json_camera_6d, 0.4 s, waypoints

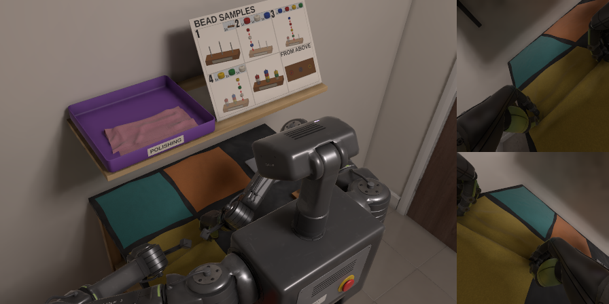R -58 278 1374, -5 78 63, -62 -52 59, 0, tips 17 53 117, 20 62 125, 4 61 123, -12 60 121, -28 62 109. L -225 349 1285, 2 74 67, 51 57 -65, 10, tips 15 -41 125, 21 -54 126, 4 -78 125, -12 -57 122, -28 -58 109. Base. Camera 1119, 2 -76 -65
{"right": {"position": [-0.058, 0.278, 1.374], "rotation": [-0.784, 0.356, -0.508, -0.618, -0.520, 0.590], "gripper": 0.000, "thumb": [0.017, 0.053, 0.117], "index": [0.020, 0.062, 0.125], "middle": [0.004, 0.061, 0.123], "ring": [-0.012, 0.060, 0.121], "little": [-0.028, 0.062, 0.109]}, "left": {"position": [-0.225, 0.349, 1.285], "rotation": [0.860, -0.356, 0.365, 0.509, 0.565, -0.649], "gripper": 0.010, "thumb": [0.015, -0.041, 0.125], "index": [0.021, -0.054, 0.126], "middle": [0.004, -0.078, 0.125], "ring": [-0.012, -0.057, 0.122], "little": [-0.028, -0.058, 0.109]}, "base": [0.000, 0.000, 0.000]}

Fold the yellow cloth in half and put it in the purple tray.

{"right": {"position": [-0.057, 0.279, 1.375], "rotation": [-0.784, 0.357, -0.508, -0.619, -0.516, 0.592], "gripper": 0.000, "thumb": [0.020, 0.073, 0.105], "index": [0.020, 0.037, 0.116], "middle": [0.004, 0.057, 0.121], "ring": [-0.012, 0.058, 0.121], "little": [-0.028, 0.060, 0.109]}, "left": {"position": [-0.225, 0.350, 1.286], "rotation": [0.860, -0.355, 0.366, 0.509, 0.563, -0.651], "gripper": 0.000, "thumb": [0.017, -0.061, 0.118], "index": [0.020, -0.041, 0.122], "middle": [0.004, -0.073, 0.124], "ring": [-0.012, -0.058, 0.122], "little": [-0.028, -0.059, 0.109]}, "base": [0.000, 0.000, -0.001]}
